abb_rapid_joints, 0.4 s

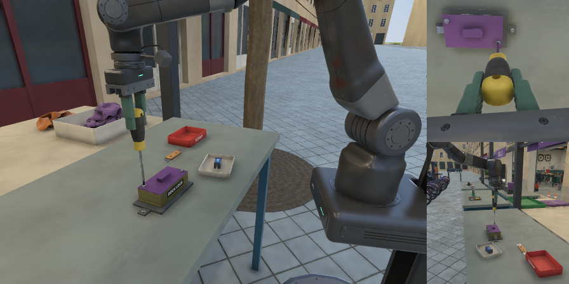R joints -19 40 61 0 79 28, 636 128 227, 1 0 -100, 16 99 0, 31. Torso joints 478. Base. Camera 364 643 404, 16 -91 -38, -99 -17 0
MoveAbsJ [-19.0,40.2,60.8,-0.4,78.5,28.0], vmax, fine, tool0;
g_MoveTo 31.2;
Set_torso [477.9];
Set_base [0.0,0.0,0.0];

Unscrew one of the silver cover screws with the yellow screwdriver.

MoveAbsJ [-19.0,40.4,60.7,0.1,78.5,-24.1], vmax, fine, tool0;
g_MoveTo 0.0;
Set_base [0.0,-0.1,0.0];
